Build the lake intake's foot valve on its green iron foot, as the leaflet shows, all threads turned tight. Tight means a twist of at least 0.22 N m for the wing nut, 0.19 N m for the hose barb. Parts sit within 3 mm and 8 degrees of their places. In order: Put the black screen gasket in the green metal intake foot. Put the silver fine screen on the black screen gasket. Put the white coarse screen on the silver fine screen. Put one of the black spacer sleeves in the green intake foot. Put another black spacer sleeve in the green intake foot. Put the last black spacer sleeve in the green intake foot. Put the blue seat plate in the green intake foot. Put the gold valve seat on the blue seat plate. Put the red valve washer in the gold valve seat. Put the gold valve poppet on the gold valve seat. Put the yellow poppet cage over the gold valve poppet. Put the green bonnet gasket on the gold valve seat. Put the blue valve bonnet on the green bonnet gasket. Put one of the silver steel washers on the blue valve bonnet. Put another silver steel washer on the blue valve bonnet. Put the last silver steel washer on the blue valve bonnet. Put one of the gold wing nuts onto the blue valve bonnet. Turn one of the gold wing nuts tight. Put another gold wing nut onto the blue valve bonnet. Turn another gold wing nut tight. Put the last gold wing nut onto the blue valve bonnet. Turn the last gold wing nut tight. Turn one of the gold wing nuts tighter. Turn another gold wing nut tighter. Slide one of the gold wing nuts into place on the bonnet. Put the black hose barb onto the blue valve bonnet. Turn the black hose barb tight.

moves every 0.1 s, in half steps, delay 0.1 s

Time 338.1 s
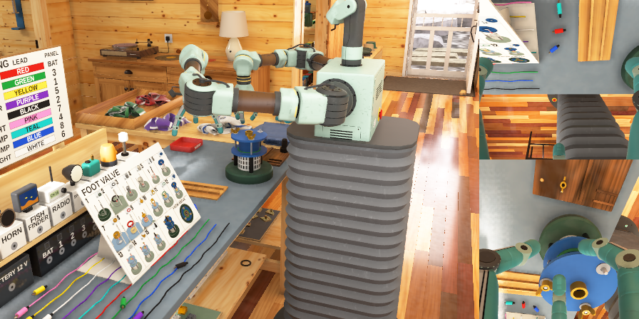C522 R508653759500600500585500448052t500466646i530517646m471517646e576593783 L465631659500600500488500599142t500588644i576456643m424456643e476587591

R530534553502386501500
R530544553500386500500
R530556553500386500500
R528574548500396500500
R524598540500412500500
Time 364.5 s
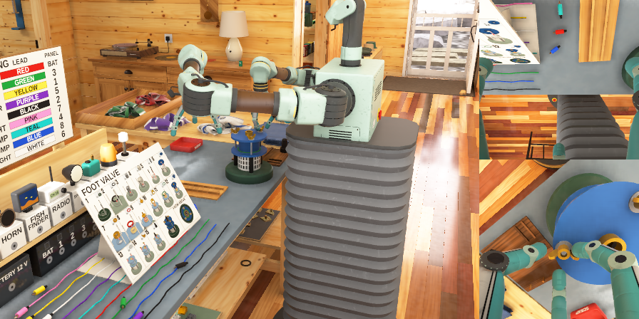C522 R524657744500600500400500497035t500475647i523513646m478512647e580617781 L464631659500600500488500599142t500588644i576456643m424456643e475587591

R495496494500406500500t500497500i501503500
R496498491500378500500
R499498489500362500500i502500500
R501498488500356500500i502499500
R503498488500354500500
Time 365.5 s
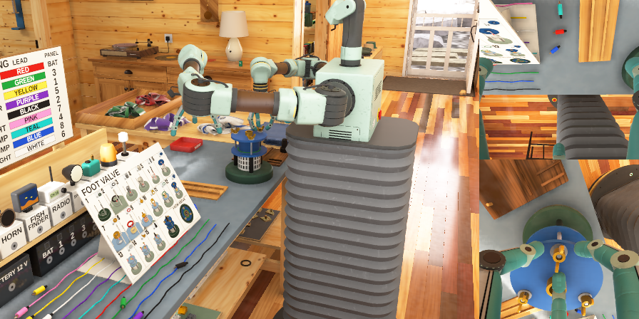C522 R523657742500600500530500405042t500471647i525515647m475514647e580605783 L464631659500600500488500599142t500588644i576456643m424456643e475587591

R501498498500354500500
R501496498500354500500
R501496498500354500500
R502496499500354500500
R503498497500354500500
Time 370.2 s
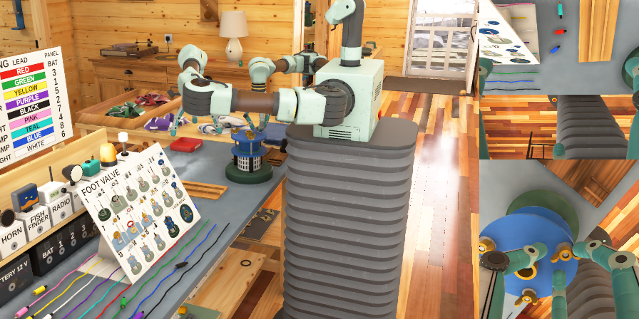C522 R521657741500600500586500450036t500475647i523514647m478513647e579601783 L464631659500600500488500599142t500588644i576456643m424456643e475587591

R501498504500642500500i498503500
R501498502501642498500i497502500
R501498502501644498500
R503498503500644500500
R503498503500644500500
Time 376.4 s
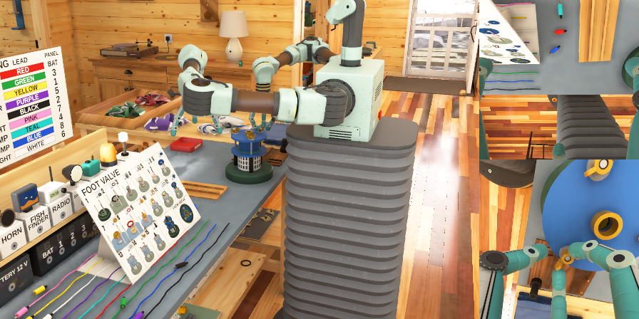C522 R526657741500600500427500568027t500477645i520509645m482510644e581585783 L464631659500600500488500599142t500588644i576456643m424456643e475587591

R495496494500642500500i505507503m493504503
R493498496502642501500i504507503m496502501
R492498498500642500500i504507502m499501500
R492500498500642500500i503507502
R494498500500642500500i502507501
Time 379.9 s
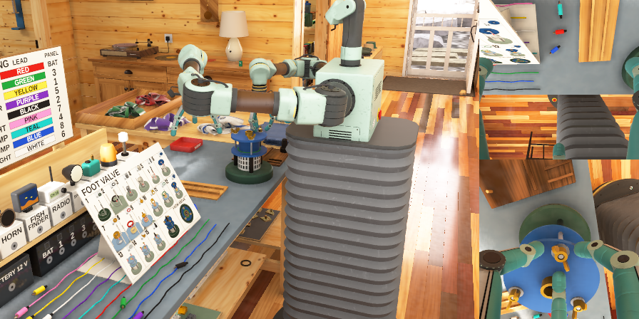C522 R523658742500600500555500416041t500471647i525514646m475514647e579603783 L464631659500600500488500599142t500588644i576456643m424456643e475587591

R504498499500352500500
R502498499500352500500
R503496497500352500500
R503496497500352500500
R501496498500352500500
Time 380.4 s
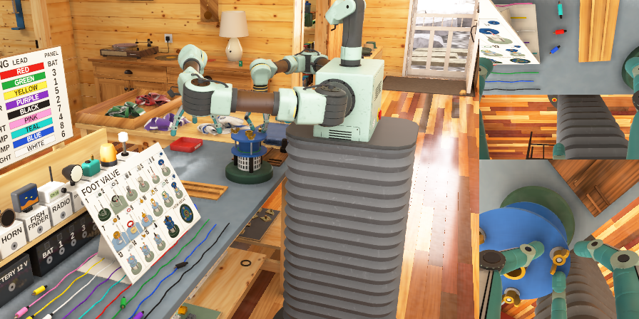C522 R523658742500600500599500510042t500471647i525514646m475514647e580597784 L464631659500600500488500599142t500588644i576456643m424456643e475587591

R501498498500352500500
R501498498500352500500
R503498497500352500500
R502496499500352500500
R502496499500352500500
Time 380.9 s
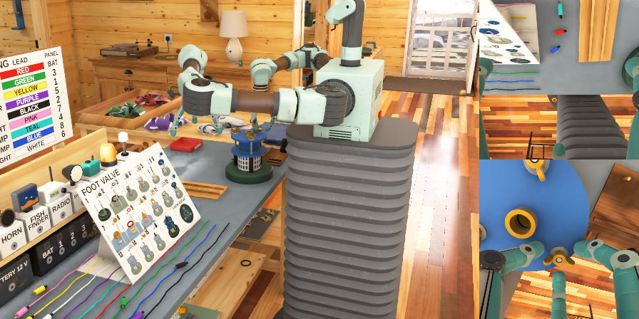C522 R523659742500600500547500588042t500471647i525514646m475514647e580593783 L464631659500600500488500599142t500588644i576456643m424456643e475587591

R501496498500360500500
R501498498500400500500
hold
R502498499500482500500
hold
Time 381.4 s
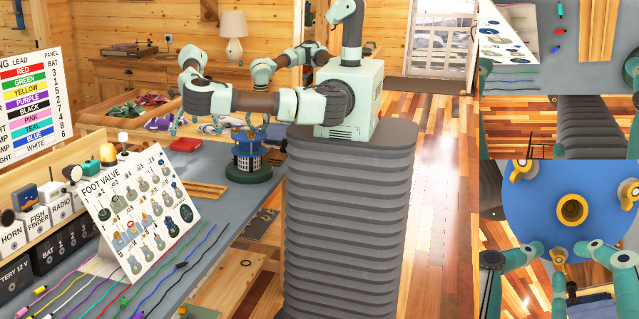C522 R523658742500600500464500593042t500471647i525514646m475514647e580589783 L464631659500600500488500599142t500588644i576456643m424456643e475587591

hold
hold
R501496496t500509500i493496500m507496500
R501496496500502500500t500512500i490494500m510494500
Rt500512500i490494500m510494500
R502496499500506500500t500508500i490494500m510494500
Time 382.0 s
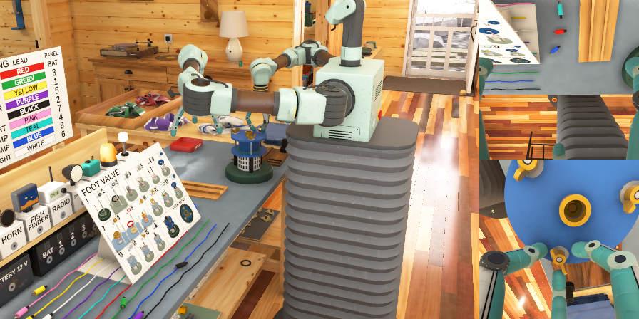C522 R523658742500600500462500593030t500478647i521512647m480512647e580589783 L464631659500600500488500599142t500588644i576456643m424456643e475587591

R502498499500518500500t500506498i493496497m507496497
R501498498500536500500t500511494i487493492m514493492
R501498498500564500500t500512494i487493491m514493491
R501496498500588500500t500512493i485492490m515492490
R501494498502604501500i485492491
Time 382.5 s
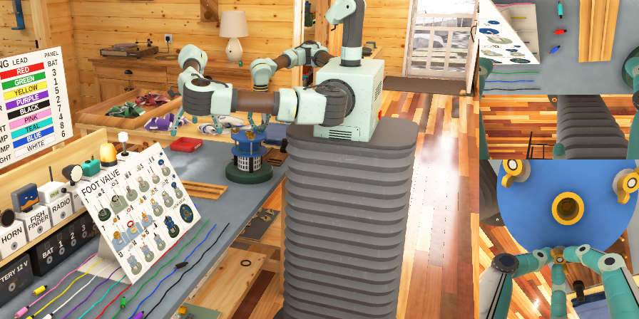C522 R524659742500600500480500598012t500487645i513507645m488506645e580590783 L464631659500600500488500599142t500588644i576456643m424456643e475587591

R501494498502610501500t500511494e494508498
R501494498500610500500t500512494i483492490m516492490
R501494498500612500500t500514492i481491488m518491488
R501494498500612500500t500513493i483491489m516492489
R501496498502612501500t500511494i485493491m514493491
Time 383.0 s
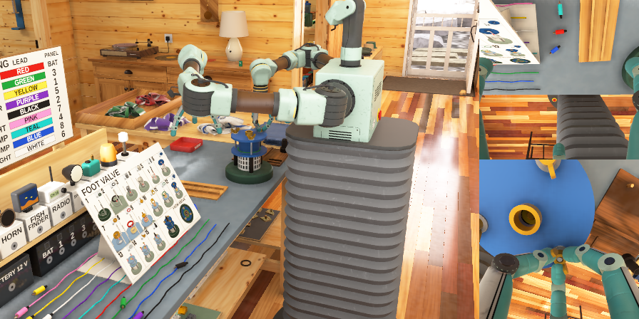C522 R524659742500600500555500583011t500487645i513506645m489505645e580592783 L464631659500600500488500599142t500588644i576456643m424456643e475587591

R501496498502612501500
R502496499500612500500t500513493i482491489m517492490
R502494499500612500500t500512494i484492490m515493491
R502494499500612500500t500511494m514493491
R502496499500612500500t500513493i482492489m516492490
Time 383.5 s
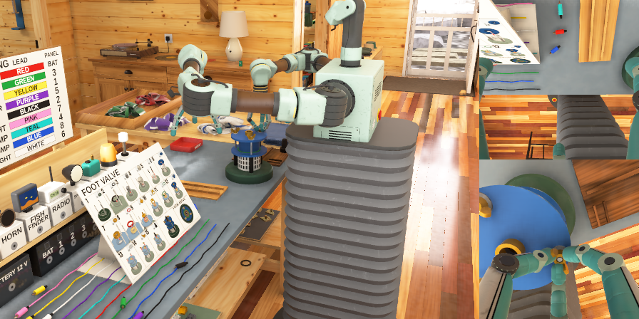C522 R523659742500600500599500516011t500487645i513506645m489506644e580597784 L464631659500600500488500599142t500588644i576456643m424456643e475587591

R502496499500612500500t500515492i479491487m518490488
R502496499500612500500t500517490i477489484m520489485
R502496499502612501500m519489486
R504496499500612500500i476489484
R504496499500612500500
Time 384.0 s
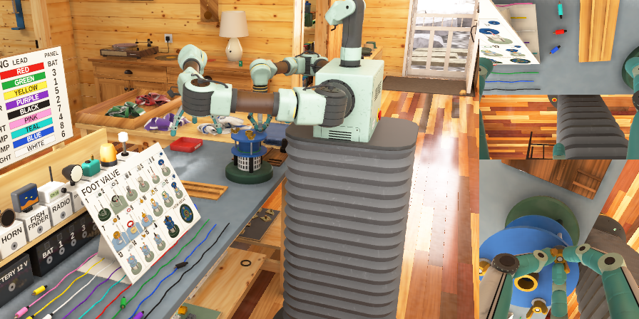C522 R523659742500600500579500439010t500487645i513506645m491506644e580602783 L464631659500600500488500599142t500588644i576456643m424456643e475587591

R506496500500614500500
R506496500501614498500m516489488
R506496500501612498500
R508498500501608498500t500515492i479490487m509493495
R509498498500588500500t500514492i480491487m507493495
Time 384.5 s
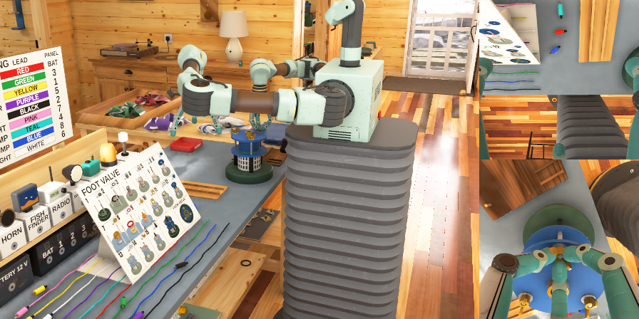C522 R522658742500600500501500400008t500487645i514506645m494504642e580607783 L464632659500600500488500599142t500588644i576456643m424456643e475587591

R509498496500566500500
R511498497501548498500i477491486m505493495
R512498495501542498500t500513493i480492489m509493493
R512498495501540498500t500509495i485495492m505496496
R512498495501540498500t500505498i490498496m499499500
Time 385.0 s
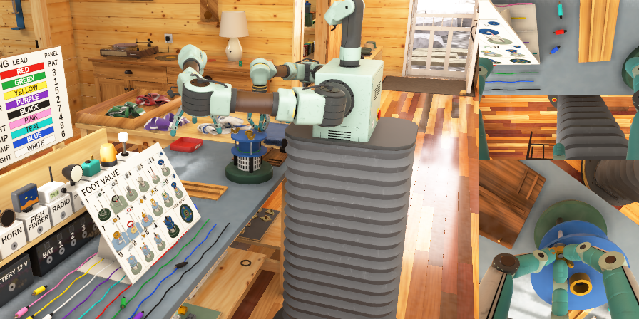C522 R522658742499600500458500409008t500487645i516505645m496504641e580610783 L464632659500600500488500599142t500588644i576456643m424456643e475587591

R512498493501538498500
R513498491499538498500
R514498489499538498500
R512498489499538496500t500505496i485497494m501499499
R504496495500494500500t500506496i484496493m502498498
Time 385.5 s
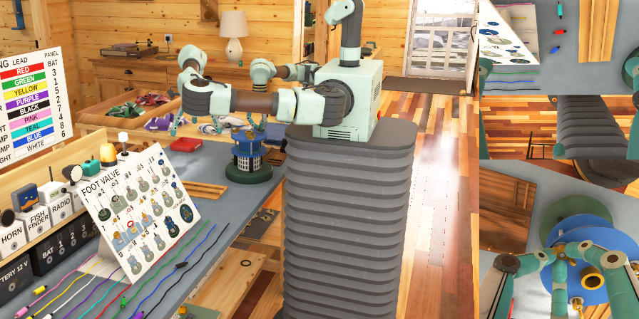C522 R522658743498600500437499422009t500488645i519505646m495503641e580611782 L464631659500600500488500599142t500588644i576456643m424456643e475587591

Rt500507496i483495493m503498498
Ri482495492m504498498
Rt500508496i481494492m505498498
Rt500509495i481493491m506497497
R504496495502498499500
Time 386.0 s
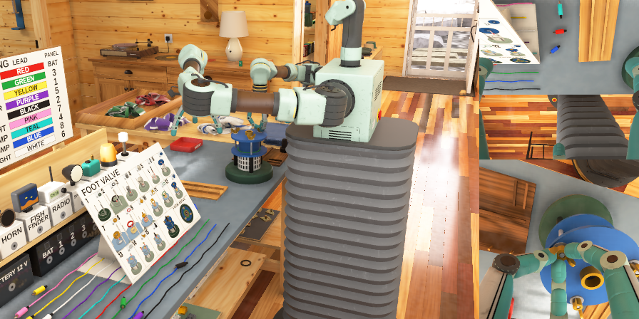C522 R522658743498600500439498421008t500488645i518506646m495502641e580612782 L464631659500600500488500599142t500588644i576456643m424456643e475587591

R504496495502484501500t500503497i487496494m500501499
R504494495502470501500t500492501i499503499m488507504
R503494497500464500500t500484502i507508501m481512506
R503492497501470498500t500483502i508509501m481511505
R502480499501480498500t500485501i508508501
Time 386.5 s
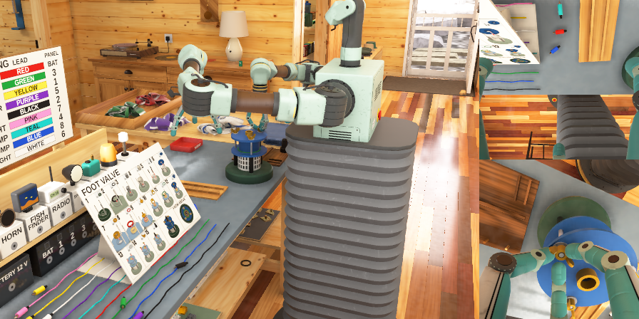C522 R522658743498600500452499412026t500478646i520510646m483509645e580610783 L464631659500600500488500599142t500588644i576456643m424456643e475587591

R501464498502486501500t500494501i504503501
R495446496502476501500t500499500i501501500
R491436495502456501500t500502500
R485442494501424498500
R479458492502400499500
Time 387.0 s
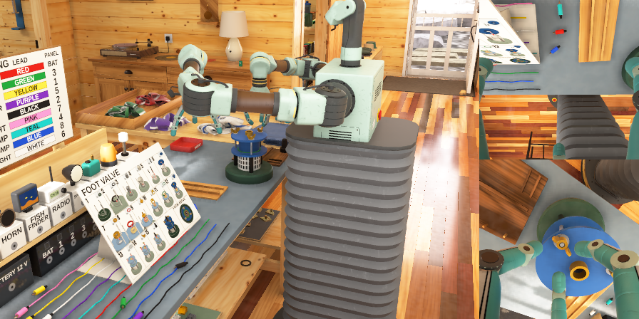C522 R521649743498600500472500404043t500470647i525515647m475514646e578602783 L464631659500600500488500599142t500588644i576456643m424456643e475587591

R475476493502384499500t500501500
R475486493502380501500
R474492495500378500500
R475494493500376500500
R475496493502376499500
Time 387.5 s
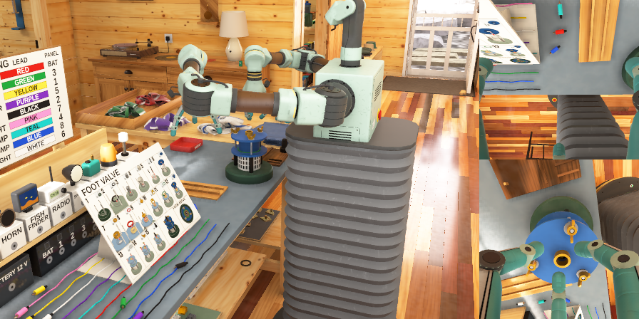C522 R516645742499600500553500415042t500471646i525515647m475514646e573595781 L464631659500600500488500599142t500588644i576456643m424456643e475587591

R475498493502376499500
R475500493502378501500
R474502495500378500500
R477504493500376500500
R475504493502376501500
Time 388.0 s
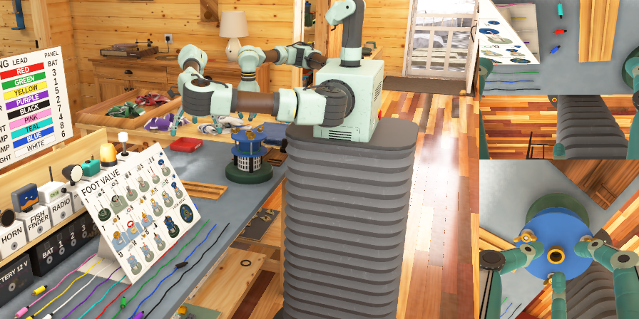C522 R510645741500600500599500490042t500471646i525515647m475514646e569590779 L464631659500600500488500599142t500588644i576456643m424456643e475587591

R477504493502376501500
R475506493500378500500
R475508493501378498500
R474510495500376500500
R474512495500376500500
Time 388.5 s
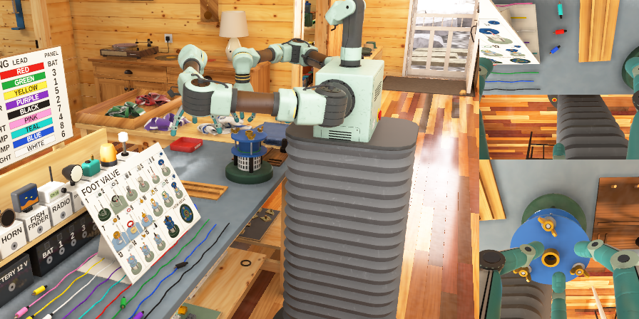C522 R505647740500600500575500566042t500471646i525515647m475514646e565586777 L464631659500600500488500599142t500588644i576456643m424456643e475587591

R476516495500378500500
R477520493500382500500
R479528494500392500500
R483534495500412500500
R488540497500436500500
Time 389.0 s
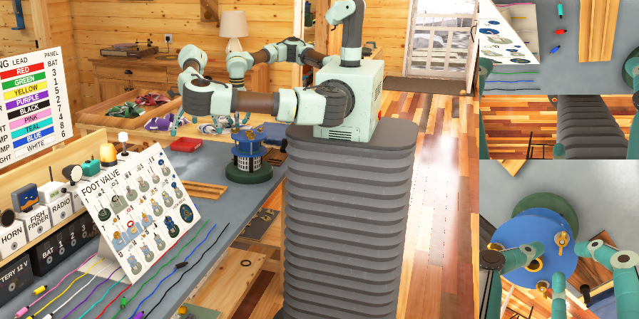C522 R499651739500600500497500600042t500471646i525515647m475514646e560584774 L464631659500600500488500599142t500588644i576456643m424456643e475587591

R495534496500464500500
R499524498
R502512499
R502504499
hold
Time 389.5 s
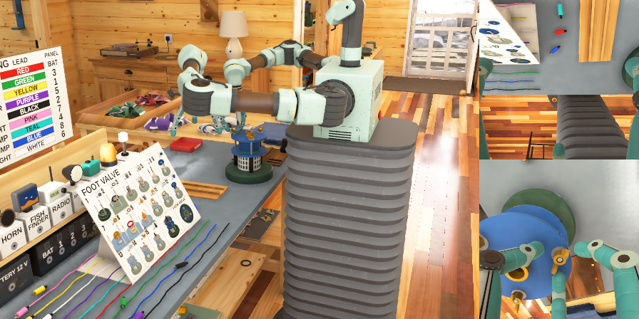C522 R498658738500600500469500595042t500471646i525515647m475514646e558587773 L464631659500600500488500599142t500588644i576456643m424456643e475587591

hold
hold
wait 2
R502498501
hold
hold
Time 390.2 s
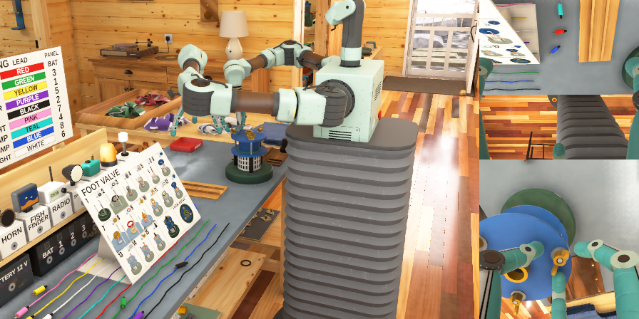C522 R498658738500600500469500595042t500471646i525515647m475514646e558587773 L464631659500600500488500599142t500588644i576456643m424456643e475587591

hold
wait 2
R502496499t500505500i496497500m504498500
R502494499t500512500i490494500m510495500
R502494499500502500500t500512500i490494500m510495500
R502496499500506500500t500512500i489494500m510494500
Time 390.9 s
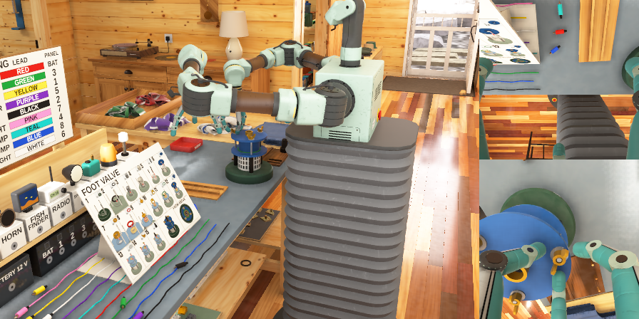C522 R498658739500600500469500595029t500478647i520512647m480512647e558587773 L464631659500600500488500599142t500588644i576456643m424456643e475587591

R502496499500518500500t500502499i497498499m503498499
R502498499500534500500t500508496i489493494m511493494
R503498497500560500500t500514491i481489487m519488487
R503498497502584501500t500519489i477486483m524485483
R503496497502600501500t500516491i481490487m515487489
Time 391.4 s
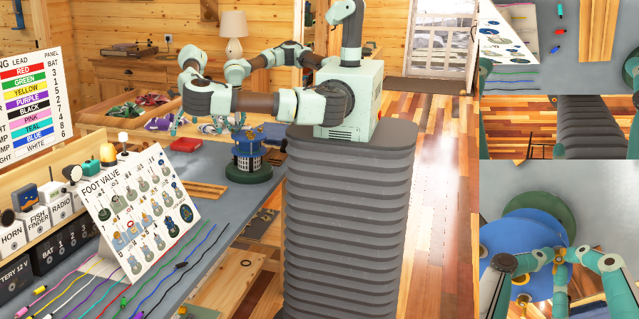C522 R498658739500600500493500600010t500487645i511506644m491509644e558588773 L464631659500600500488500599142t500588644i576456643m424456643e475587591

R503496497500606500500t500517491i480490486m514484488
R506500495500606500500t500510495i484492489m513486489
R504500495500606500500t500511494i483491488m514486488
R504502495500606500500m515485488
R504502495500606500500
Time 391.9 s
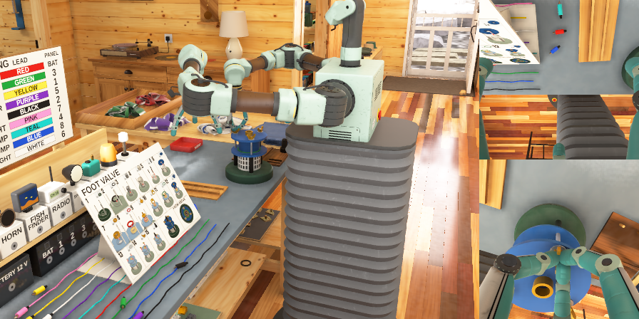C522 R498658739500600500564500577003t500492642i508504643m494510643e559592774 L464631659500600500488500599142t500588644i576456643m424456643e475587591

R504502495500608500500
R502502494500608500500e494532498
R501502496500608500500
R501502496500606500500
R501502496501606498500
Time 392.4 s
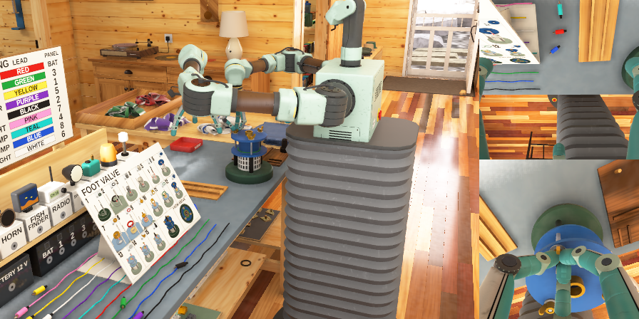C522 R498658739500600500599500517003t500492642i509503643m495510643e559596774 L464631659500600500488500599142t500588644i576456643m424456643e475587591

R501502496501606498500
R501502496501608498500
R501502498502608501500
R501502498500608500500
R501502498500608500500
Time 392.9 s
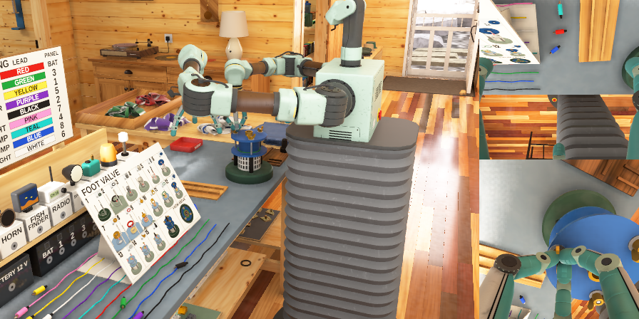C522 R498658739500600500582500443004t500491643i509503643m496510643e559600774 L464631659500600500488500599142t500588644i576456643m424456643e475587591

R500502500500608500500
R500502500501608498500
R502502501501608498500
R502502501500608500500
R504502501500608500500
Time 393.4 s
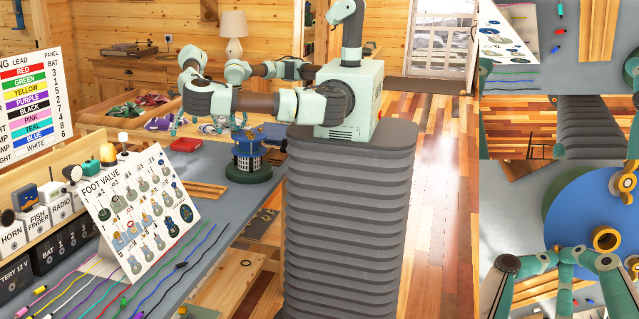C522 R498658738500600501511501401004t500491643i510502643m498511642e558606773 L464631659500600500488500599142t500588644i576456643m424456643e475587591

R504502501500608500500
R504502501498608499500
R504504499498608499500i479494486m504490494
R507504496498608499500
R508504494500608500500
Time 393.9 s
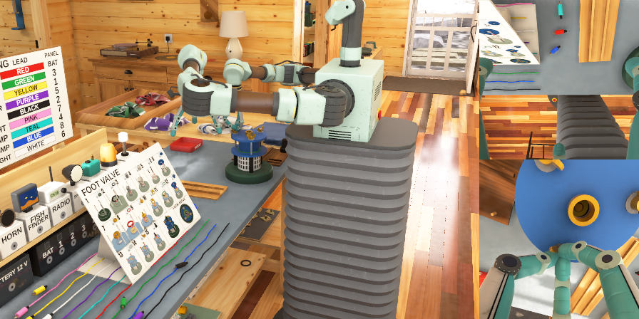C522 R497658739500600501444500417003t500491643i515499644m504502637e558610772 L464632659500600500488500599142t500588644i576456643m424456643e475587591

R509504490501608498500m502494497
R510504488501604498500
R509502484499586498500t500512493i470497485m502493498
R502496492500476500500
R500494487
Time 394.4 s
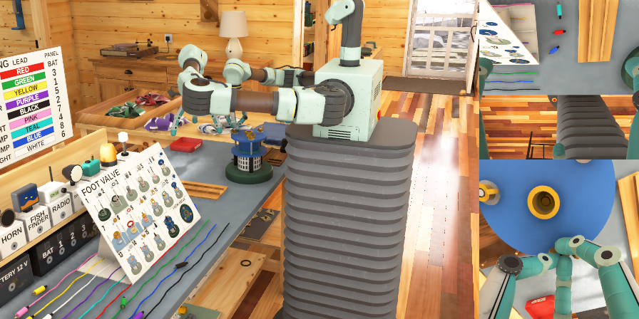C522 R497658742500600501402500478005t500495641i516491641m507504635e558615772 L464631660500600500488500599142t500588644i576456643m424456643e475587591

Rt500510495i473502488m502491498
hold
Rt500513493i472500487m503491497
R500498492500492500500t500512493i475497487m503495497
R500496492500480500500t500500498i485502493m492501503
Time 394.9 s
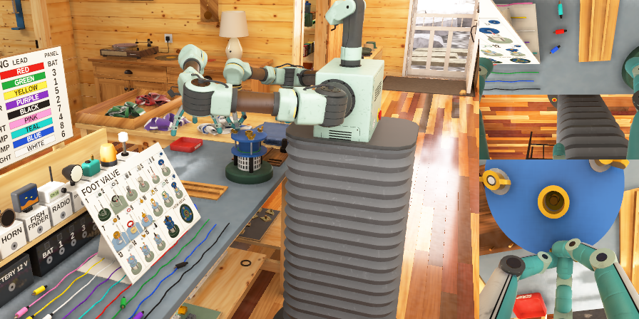C522 R497657741499600501410500456004t500495643i514492643m508503636e559613772 L464631659500600500488500599142t500588644i576456643m424456643e475587591

R500496492500470500500t500483503i502512501m477510509e496482501
R500496492500474500500t500481503i513518503m470513510
R504488495500482500500t500476504i515521504m472513510
R504472495t500474504i515523504m481505504
R508456494500488500500t500480503i505514502
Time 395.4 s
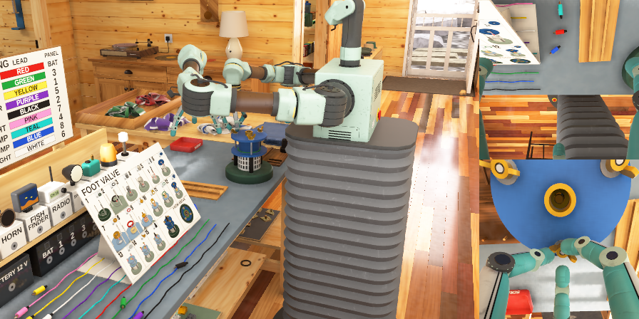C522 R496657741499600501418500443026t500481644i523504645m484514645e558610772 L464632659500600500488500599142t500588644i576456643m424456643e475587591

R507438492500468500500t500494501i499505501
R510438488500440500500t500504500i496500500m499500500
R511450482501408498500t500507500
R514466479501388498500t500505500
R517480476501378498500
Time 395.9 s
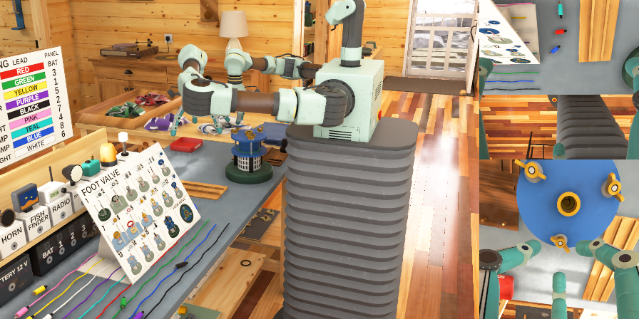C522 R498646738499600501446501416044t500469647i526515647m475515646e558600773 L464631659500600500488500599142t500588644i576456643m424456643e475587591

R519488476501374498500
R519492476501374498500
R519496476501372498500
R517498476500372500500
R517498476500372500500
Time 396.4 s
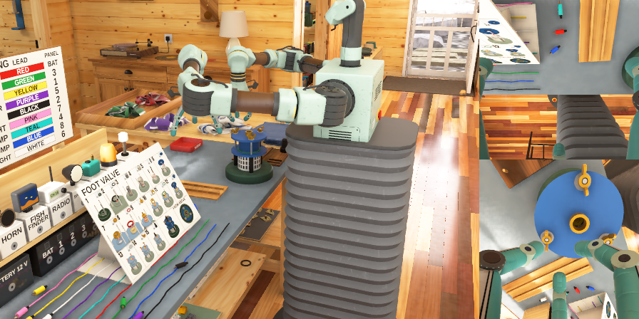C522 R501644734500600501526501403043t500471647i526515646m475515646e559594774 L464631659500600500488500599142t500588644i576456643m424456643e475587591

R517500476500372500500
R519500476501374498500
R519504476501374498500
R517502476501374498500
R518504474500372500500
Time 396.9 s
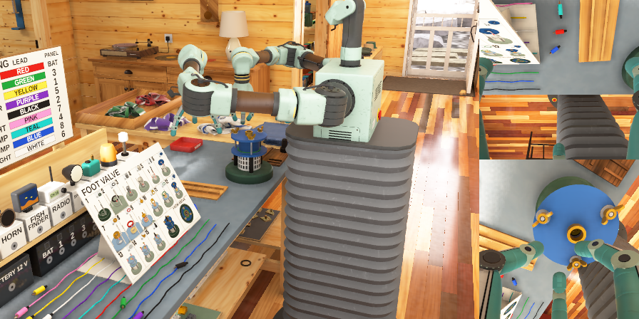C522 R505645730499600501593501464043t500471647i526515646m475515646e559589774 L464631659500600500488500599142t500588644i576456643m424456643e475587591

R517504476500372500500
R519506476500372500500
R517506476500372500500
R519510476501372498500
R517512476501374498500
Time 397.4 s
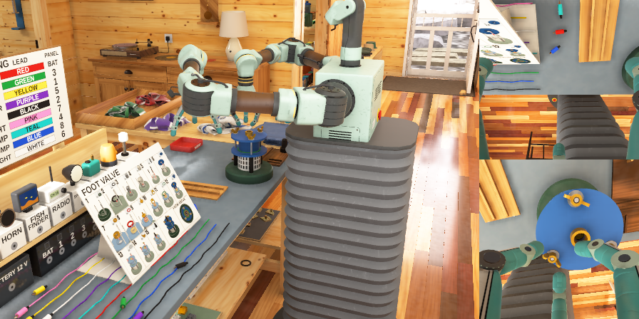C522 R508647725499600500584500554043t500471647i526515646m475515646e559585773 L464631659500600500488500599142t500588644i576456643m424456643e475587591

R517514476500374500500
R517518476498374499500
R519522476498378499500
R516528480500390500500
R513536483500414500500
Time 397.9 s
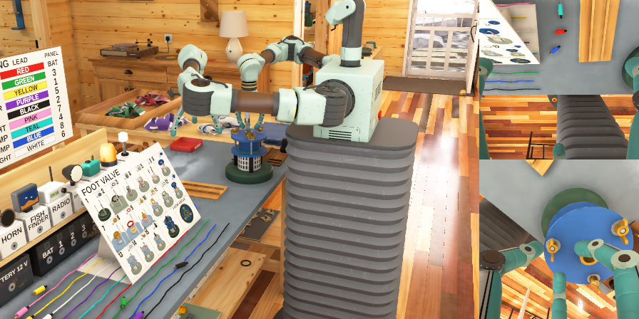C522 R512651720500600500507500600043t500471647i526515646m475515646e558582772 L464631659500600500488500599142t500588644i576456643m424456643e475587591

R510538488500440500500
R506532493500466500500
R503520497
R503510497
hold
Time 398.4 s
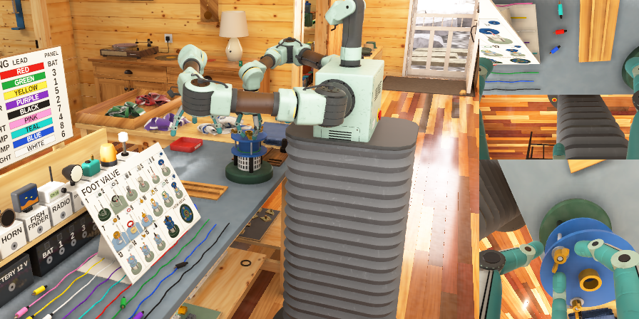C522 R513658718500600500464500593043t500471647i526515646m475515646e556584771 L464631659500600500488500599142t500588644i576456643m424456643e475587591

hold
hold
R501496502t500503500i498499500m502499500
R501496504500502500500t500512500i491495500m509494500
R501496504500504500500t500513500i490494500m510494500
R501496502500506500500t500513500i490494500m510494500
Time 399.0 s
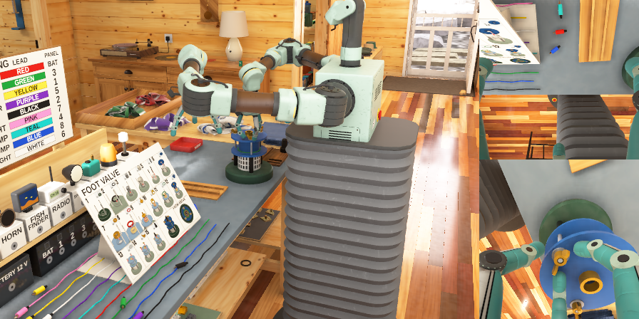C522 R513658718500600500464500593037t500474647i524513647m477514647e557585772 L464631659500600500488500599142t500588644i576456643m424456643e475587591

R502498501500518500500t500506500i491495500
R502498499500534500500t500505500i495498500m504497500
R502498499500562500500t500501500i495498500m505497500
R501498498500584500500t500509496i492495495m509493495
R501498498500600500500t500514493i486492491m515488490
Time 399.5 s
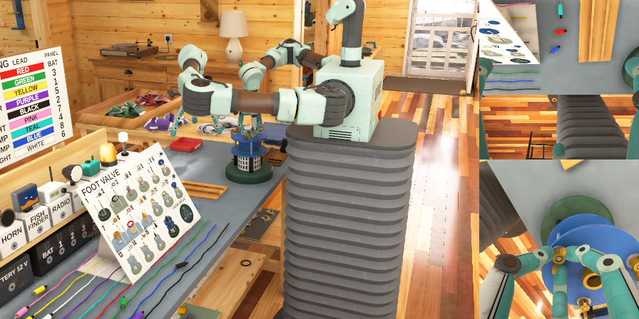C522 R513658718500600500488500599015t500485648i513507647m487510648e557587772 L464631659500600500488500599142t500588644i576456643m424456643e475587591

R502498499500604500500t500512494i490494493m510490492
R502498499500606500500t500511495i491495495m507491495
R502496499500606500500t500510496i492496496m506491496
R502496499500608500500
R502498499500608500500i493495496m506490495
